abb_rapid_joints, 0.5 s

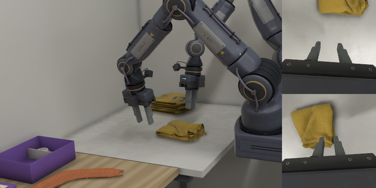R joints -25 35 -6 114 -14 33 43, 402 -51 878, 4 16 -99, -20 -97 -17, 23. L joints -2 39 -4 94 -4 51 -101, 485 173 876, -8 -25 -97, -97 22 2, 43. Torso joints 499. Base. Camera -308 1589 1362, 48 -85 -23, -87 -48 -5
T_ROB_R: MoveAbsJ [-25.1,35.4,-5.9,114.2,-13.5,32.8,43.0], vmax, fine, tool0;
T_ROB_R: g_MoveTo 23.5;
T_ROB_L: MoveAbsJ [-1.6,39.1,-4.1,94.1,-4.3,51.2,-100.8], vmax, fine, tool0;
T_ROB_L: g_MoveTo 42.8;
Set_torso [499.2];
Set_base [0.0,0.0,0.0];

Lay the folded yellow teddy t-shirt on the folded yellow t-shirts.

T_ROB_R: MoveAbsJ [-36.9,37.1,-20.8,114.2,3.3,32.1,85.8], vmax, fine, tool0;
T_ROB_L: MoveAbsJ [-2.1,41.7,-3.9,90.8,-3.4,53.8,-98.9], vmax, fine, tool0;
T_ROB_L: g_MoveTo 39.2;
